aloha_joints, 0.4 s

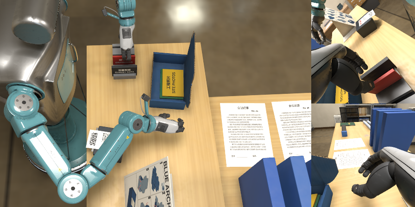R joints 75 51 -72 117 37 -60 108, 573 -138 178, 24 60 -76, 93 -38 0, 30, tips 15 24 124, 21 69 125, 4 70 125. L joints 68 66 -66 137 84 -59 -11, 350 156 133, 0 0 -100, -24 97 0, 30, tips 15 -24 124, 21 -69 125, 4 -69 125. Torso joints 274. Base. Camera 476 -663 1453, 2 41 -91, 99 10 6
[1.184, 1.160, -1.153, 2.387, 1.474, -1.023, -0.185, 0.32, 0.015, -0.024, 0.124, 0.021, -0.069, 0.125, 0.004, -0.069, 0.125, 1.308, 0.893, -1.249, 2.037, 0.647, -1.047, 1.879, 0.32, 0.015, 0.024, 0.124, 0.021, 0.069, 0.125, 0.004, 0.070, 0.125, 0.274, 0.000, 0.000, 0.000]

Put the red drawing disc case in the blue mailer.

[1.170, 1.177, -1.157, 2.391, 1.516, -1.021, -0.266, 0.31, 0.015, -0.024, 0.124, 0.021, -0.069, 0.125, 0.004, -0.069, 0.125, 1.309, 0.892, -1.249, 2.037, 0.646, -1.049, 1.880, 0.32, 0.015, 0.024, 0.125, 0.021, 0.069, 0.125, 0.004, 0.070, 0.125, 0.274, 0.000, 0.000, 0.000]
